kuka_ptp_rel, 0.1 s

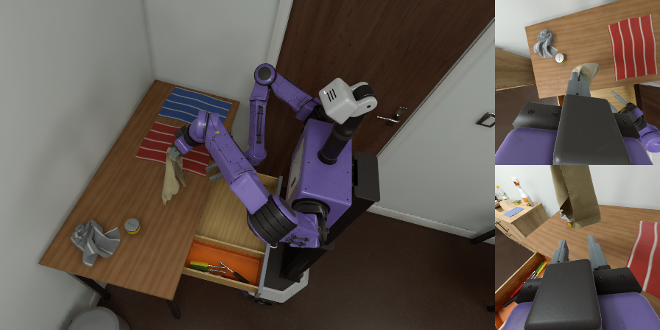R joints 103 32 46 135 -40 76 -81, 449 4 313, 79 56 -26, 58 -82 0, 40. L joints 151 26 51 100 -45 -74 56, 555 105 549, 53 0 -85, -34 -92 -21, 2. Torso joints 828. Base. Camera 302 655 1365, 0 -58 -82, -97 -20 14

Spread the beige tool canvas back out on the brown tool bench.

R: PTP_REL {A1 -0.69, A2 -1.02, A3 0.37, A4 -0.89, A5 0.19, A6 1.21, A7 -0.22}
L: PTP_REL {A1 0.46, A2 -0.39, A3 -0.65, A4 0.08, A5 0.33, A6 0.66, A7 2.38}
L: GRIP(3.0)
